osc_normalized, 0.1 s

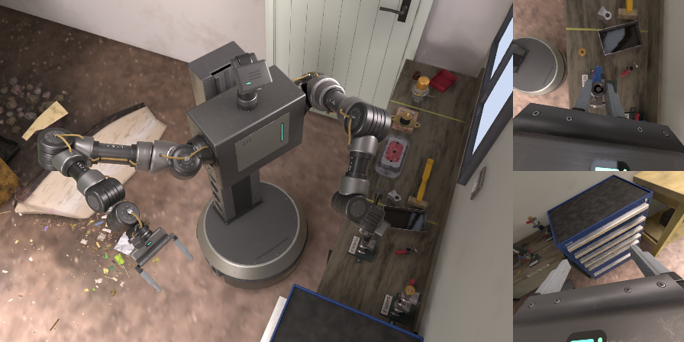R 353 -467 334, 83 20 -53, 20 -98 -6, 110. L 537 146 203, -12 40 -91, 95 30 0, 24. Base. Camera 891 -504 1560, -46 29 -84, 57 82 -4

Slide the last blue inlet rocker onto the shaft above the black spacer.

[0.000, 0.000, 0.000, 0.000, 0.000, 0.000, -1.00, -0.005, -0.001, -0.077, 0.000, 0.000, 0.000, 0.66, 0.000, 0.000, 0.000]
